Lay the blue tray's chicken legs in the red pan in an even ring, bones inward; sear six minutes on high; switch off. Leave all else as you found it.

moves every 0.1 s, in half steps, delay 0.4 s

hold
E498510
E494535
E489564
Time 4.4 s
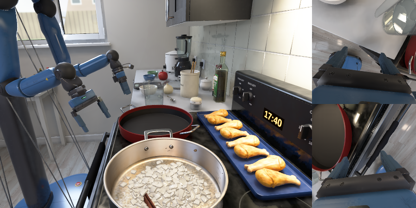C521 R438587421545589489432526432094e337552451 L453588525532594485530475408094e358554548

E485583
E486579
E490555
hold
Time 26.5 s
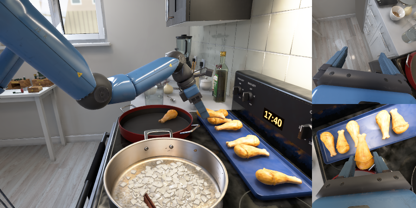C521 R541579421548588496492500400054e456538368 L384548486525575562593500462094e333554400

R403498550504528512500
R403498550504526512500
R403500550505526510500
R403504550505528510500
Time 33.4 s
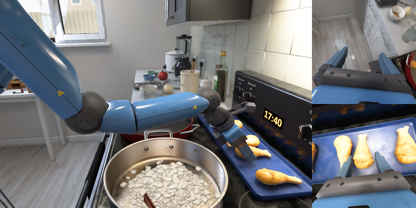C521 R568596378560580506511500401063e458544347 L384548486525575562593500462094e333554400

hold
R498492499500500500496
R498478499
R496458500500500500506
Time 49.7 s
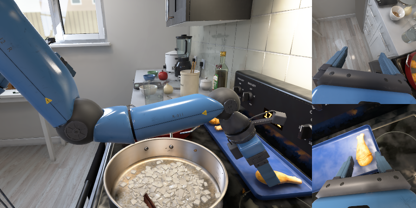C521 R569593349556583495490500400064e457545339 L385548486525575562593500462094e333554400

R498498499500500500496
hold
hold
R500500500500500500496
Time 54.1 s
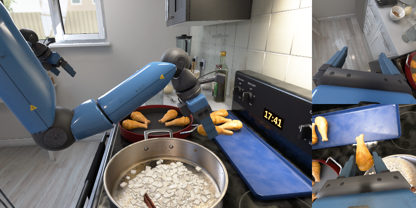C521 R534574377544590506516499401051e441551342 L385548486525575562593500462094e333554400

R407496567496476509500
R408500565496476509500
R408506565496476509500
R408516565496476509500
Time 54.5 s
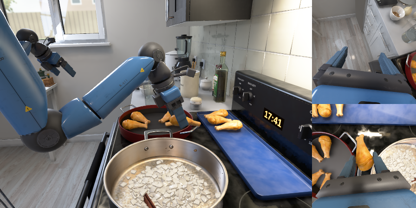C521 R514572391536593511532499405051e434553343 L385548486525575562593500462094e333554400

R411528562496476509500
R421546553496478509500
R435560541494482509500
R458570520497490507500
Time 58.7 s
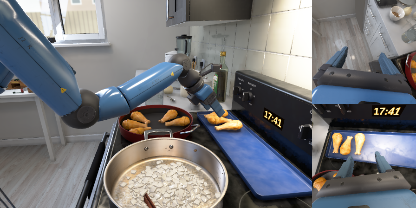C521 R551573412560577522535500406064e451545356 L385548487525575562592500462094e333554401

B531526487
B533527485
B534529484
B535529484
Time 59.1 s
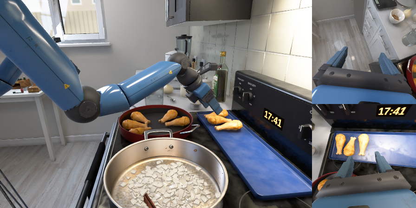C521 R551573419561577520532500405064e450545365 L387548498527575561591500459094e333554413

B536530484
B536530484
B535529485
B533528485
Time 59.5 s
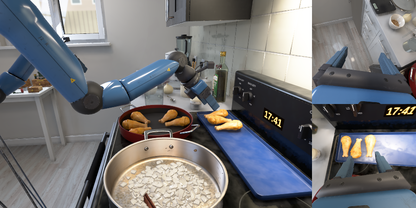C521 R552573429562577518528500404064e448545379 L391548515530575560589500455094e333554433

B531526486
B528524487
B526522489
B522519490
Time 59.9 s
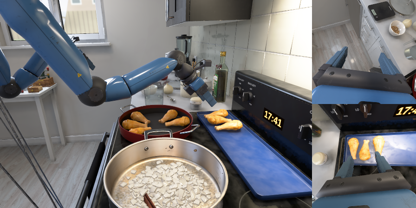C521 R553573440562577515523499403064e447545396 L397548534533575558587500451094e335554454

B518516492
B514512494
B509508496
B504503497
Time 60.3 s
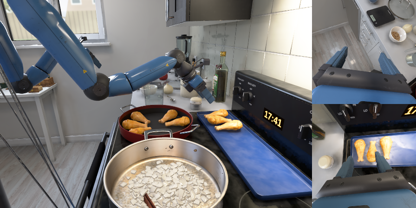C521 R554573449563577512519499402064e446545409 L402548549535575556585500448094e337554472

hold
hold
hold
hold
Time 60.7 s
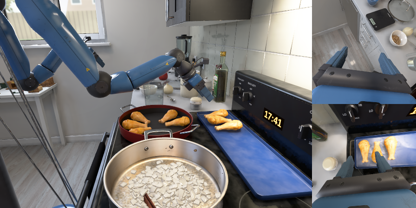C521 R555573454563577511518499402064e446545415 L405548557536575556584500446094e338554481

hold
hold
hold
hold
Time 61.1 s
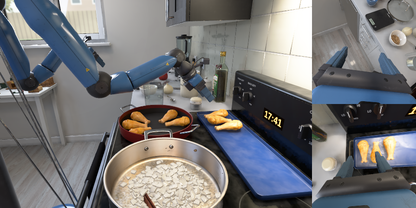C521 R555573452563577511517500401064e446545415 L405548556536575556584500446094e338554481

hold
R502502498
R518518503500500498500
R535536507501500496500
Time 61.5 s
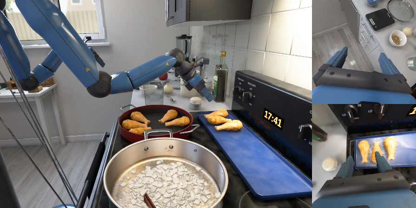C521 R555573453563577511517499402064e446545415 L405548557536575556584500446094e338554481

R549554509501500494500
R557562509
R551556508502500498500
R540544505
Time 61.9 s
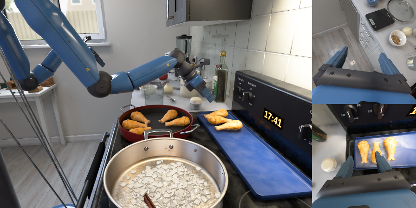C521 R557574453564576511517500402064e447544416 L405548556536575556584500446094e338554481

R529534506500500498500
R526526505
R524526504
R522524504
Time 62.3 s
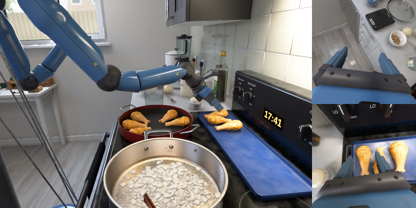C521 R568587455565575511517500401064e455539418 L405548557536575556584500446094e338554481

R512514502
R504504499
hold
R498496500500500500496
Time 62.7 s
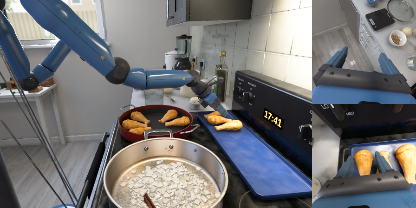C521 R574594456566574512517500401064e463533420 L405548557536575556584500446094e338554481

hold
hold
R500500500500500500496
hold
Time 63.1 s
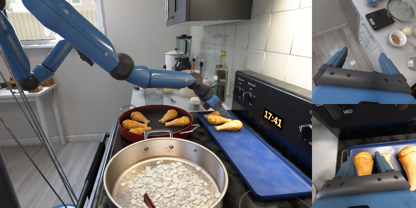C521 R576596456566574512517500401064e466530421 L405548557536575556584500446094e338554481

R500500500500500500496
hold
hold
R500500500500500500496
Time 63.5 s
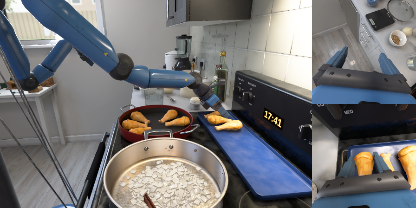C521 R576596456566574512517500401056e465531421 L405548557536575556584500446094e338554481

hold
R500498500500500500506
R498486500
R496468499
R492450499500500500506
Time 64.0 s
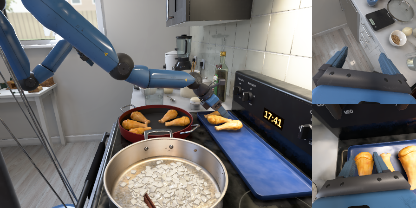C521 R576596456566574512517500401053e466530421 L405548557536575556584500446094e338554481

R490438498
R492444499
R494460499
R498480500
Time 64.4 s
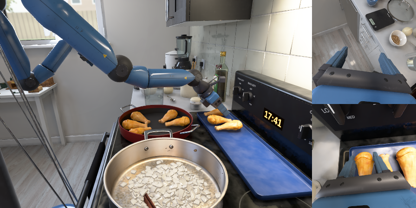C521 R575591456566574512517500401053e464532421 L405548557536575556584500446094e338554481

hold
hold
hold
R484496489500510500500
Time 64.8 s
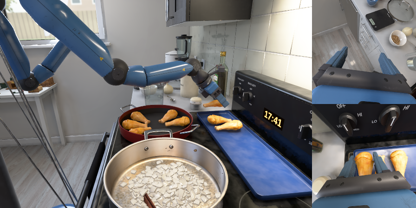C521 R574581456566574512517500401053e461535420 L405548557536575556584500446094e338554481

R468496476500520500500
R451498466500528500500
R444496461500534500500
R439496458500536500500
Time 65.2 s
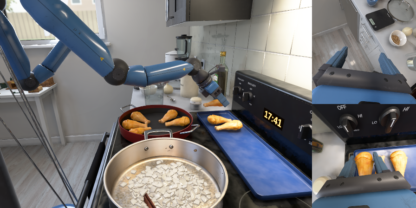C521 R574581456566574511516500401053e461535420 L405548557536575556584500446094e338554481

R439496456500536500500
R439500456500538500500
R439500458500538500500
R437500457498536500500
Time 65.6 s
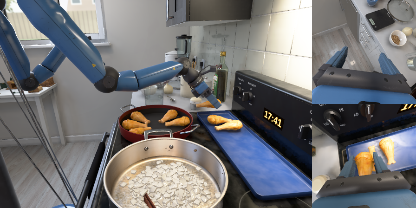C521 R563580448567574496494500400052e452541418 L405548557536575556584500446094e338554481

R437500457498536502500
R435502457500538502500
R435502457500538500500
R437504457500538500500
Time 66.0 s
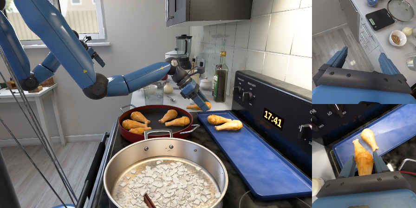C521 R549580439564574478467501406052e442546416 L405548557536575556584500446094e338554481

R437504457500538502500
R434504459500536502500
R434506459500536500500
R434506459500538500500
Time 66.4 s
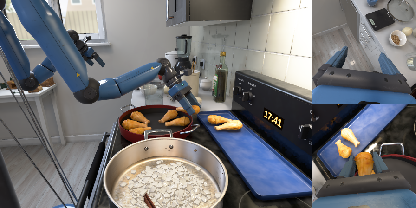C521 R535580429555574461442501419052e435550414 L405548557536575556584500446094e338554481

R433506459500538502500
R434504459500536502500
R434508459500536502500
R434512461500538500500
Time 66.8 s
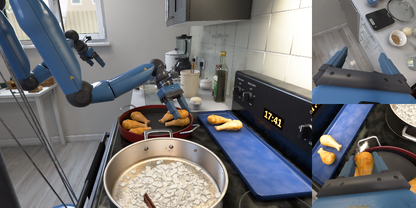C521 R521581420542574448422501438052e429552411 L405548557536575556584500446094e338554481

R438518462498536500500
R453536467498526502500
R473552472500516502500
R487552483
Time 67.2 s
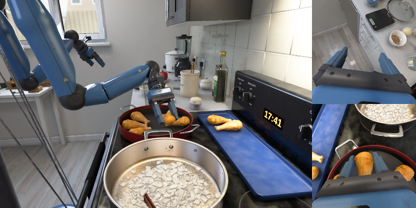C521 R506583411526575439408500462052e424553408 L405548557536575556584500446094e338554481

R497540493500502500510
R500522500
hold
hold
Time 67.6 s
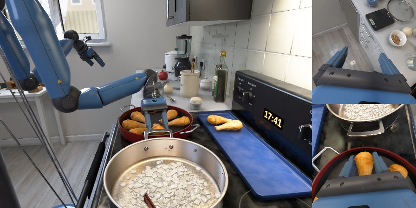C521 R498592404514574434402500478052e420554405 L405548557536575556584500446094e338554481

hold
hold
R501472504
R504448509502498500500
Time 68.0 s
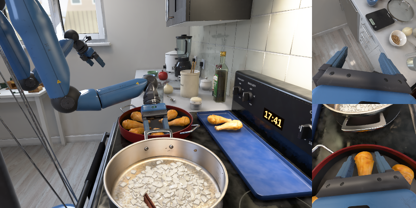C521 R498596404514574434402500479062e419554405 L405548557536575556584500446094e338554481

R522442514502486500500
R540450516502472502500
R552466514502466502500
R559482513502464502504
R564488514502464500500
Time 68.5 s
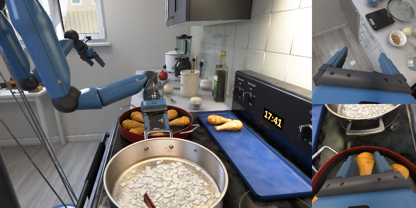C521 R498590405515574435402500478062e420554405 L405548557536575556584500446094e338554481

R566490515502464500500
R566490517504462503500
R566488519504462503500
R564490518502464500500
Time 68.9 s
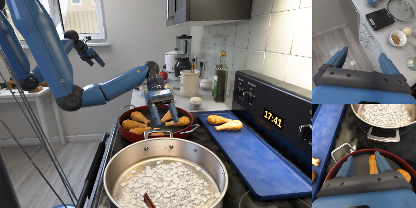C521 R509582409528576441410499456062e423554407 L405548557536575556584500446094e338554481

R566490519502464500500
R566492519502462502500
R568494519502462502500
R568498519502464500500
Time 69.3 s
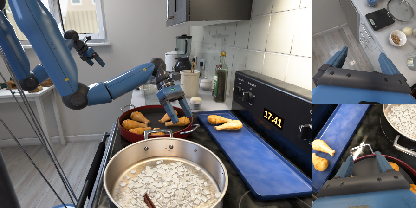C521 R523580412542578453426499432066e428552408 L405548557536575556584500446094e338554481

R567498521502464500500
R567500521502462500500
R567502523502462500500
R567504523502464498500
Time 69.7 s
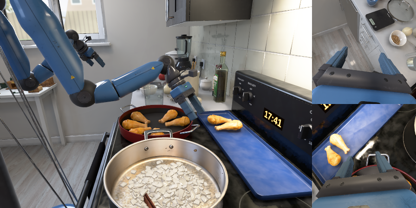C521 R538579416552579467448498414066e435550409 L405548557536575556584500446094e338554481

R565506523502464498500
R554506518502470500500
R540504514502478500500
R523502508500486498500
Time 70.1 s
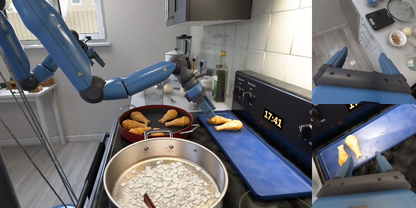C521 R553579421559579484474499403066e444547409 L405548557536575556584500446094e338554481

hold
hold
hold
R512520500
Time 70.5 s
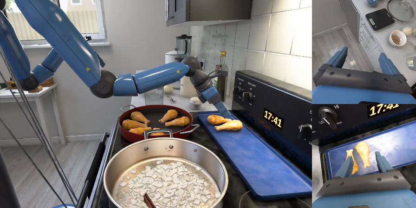C521 R566580425561579498496500400066e452543409 L405548557536575556584500446094e338554481

R527540499
R533544500
R531538500
R527534499500498500500
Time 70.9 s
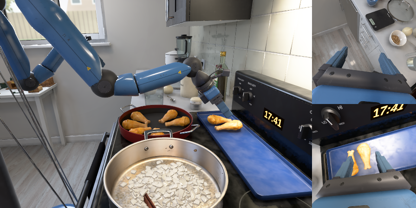C521 R567580425562579499499500400066e453542409 L405548557536575556584500446094e338554481

R522530500
R520526500
R518522499
R510514500
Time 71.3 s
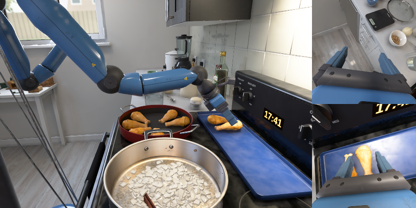C521 R573589425561579499499500400066e459539409 L405548557536575556584500446094e338554481

hold
hold
R498498500500500500496
hold
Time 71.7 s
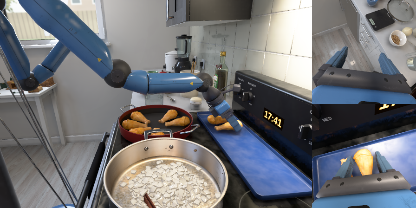C521 R578595425561579500500500400066e465534410 L405548557536575556584500446094e338554481

hold
hold
hold
R500500500500500500496
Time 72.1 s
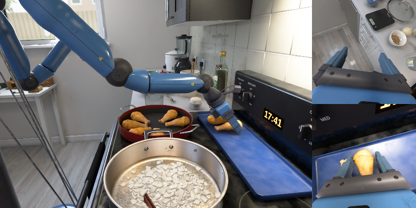C521 R578596425561579500500500400066e465534410 L405548557536575556584500446094e338554481

hold
R500498500500500500496
hold
R500498500500500500496
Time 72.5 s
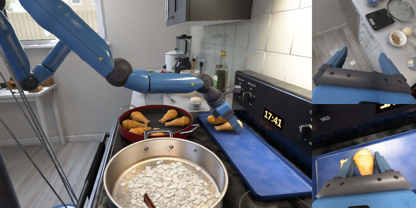C521 R578596425561579500500500400059e465534410 L405548557536575556584500446094e338554481

hold
R500498500500500500496
R500496500
R498484500500500500506
R496470499
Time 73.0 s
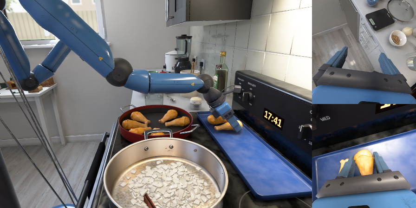C521 R578596425561579500500500400055e465533410 L405548557536575556584500446094e338554481

R492452499
R490440500
R492444500
R494460499
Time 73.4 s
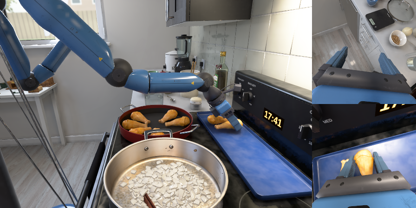C521 R578594425561579500500500400054e465534410 L405548557536575556584500446094e338554481

R498480500
hold
hold
hold
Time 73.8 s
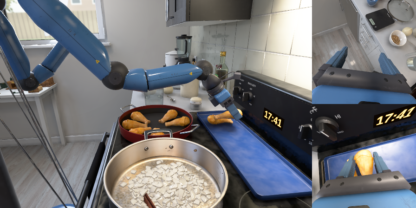C521 R576582425561579500500500400054e462536410 L405548557536575556584500446094e338554481

R476496497500508500500
R450492495500518500500
R426492492500526500500
R410492491500532500500
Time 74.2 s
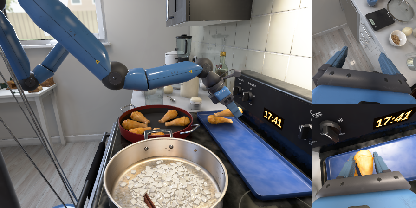C521 R576581425561579500500500400054e462536410 L405548557536575556584500446094e338554481

R402494490498534500500
R401498487498534502500
R401502487500534502500
R401506487500534500500
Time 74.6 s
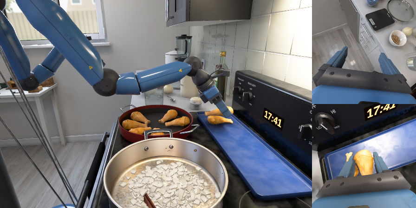C521 R564580424560579491485500401054e454542410 L405548557536575556584500446094e338554481

R401510485498536500500
R403514484498536500500
R412520483500534500500
R426530482500532500500
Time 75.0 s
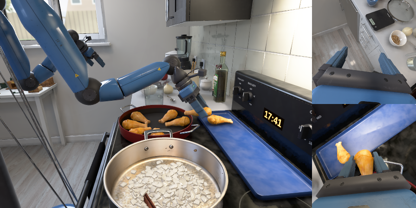C521 R542580422556579476460500408054e438549409 L405548557536575556584500446094e338554481

R454546483500522500500
R484558487500512500500
R500552492
R501540496502500500510
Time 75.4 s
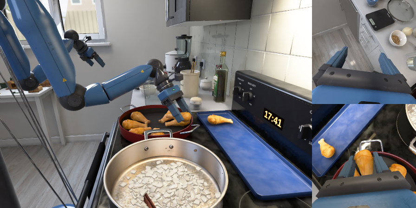C521 R522583418549579462438500421054e425553407 L405548557536575556584500446094e338554481

R500520500
hold
hold
R498500500
